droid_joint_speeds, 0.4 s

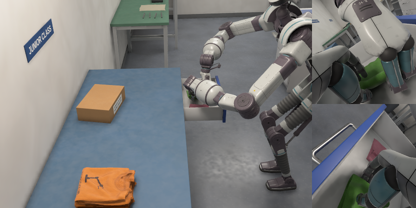R joints 86 49 -82 116 64 -58 -29, 583 -103 693, 18 -24 -95, -1 97 -24, 33, tips 21 31 153, 30 85 154, 6 84 154. L joints 77 29 -67 91 90 -49 -50, 665 -101 696, 0 -26 -96, 0 96 -26, 34, tips 21 -31 153, 30 -85 155, 6 -85 154. Torso joints 394. Base. Camera 835 2038 1892, 4 -86 -51, -100 -2 -4

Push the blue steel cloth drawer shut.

[0.00, -0.04, 0.00, -0.01, -0.02, -0.02, 0.03, 0.72, 0.000, 0.000, 0.000, 0.000, 0.000, 0.000, 0.000, 0.000, 0.000, -0.01, 0.03, 0.02, 0.02, 0.02, -0.01, -0.02, 0.73, 0.000, 0.000, 0.000, 0.000, 0.000, 0.000, 0.000, 0.003, 0.000, 0.000, 0.000, 0.000, 0.000]
